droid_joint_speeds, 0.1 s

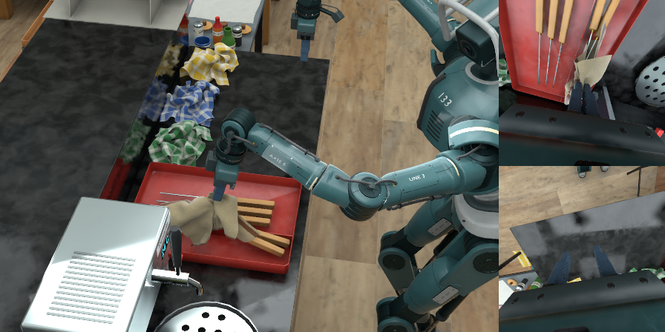R joints 116 44 -98 90 109 -100 45, 483 -233 195, 0 0 -100, -1 100 0, 44. L joints 95 39 -71 57 76 -99 23, 623 351 170, 22 3 -97, -13 99 0, 4. Torso joints 417. Base. Camera 372 1545 1359, 11 -73 -67, -99 -16 1

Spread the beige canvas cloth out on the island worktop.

[0.00, 0.00, 0.00, 0.01, 0.00, 0.00, 0.01, 0.60, -0.06, -0.10, 0.02, -0.20, -0.05, 0.18, -0.16, 0.95, 0.000, 0.000, 0.000, 0.00]
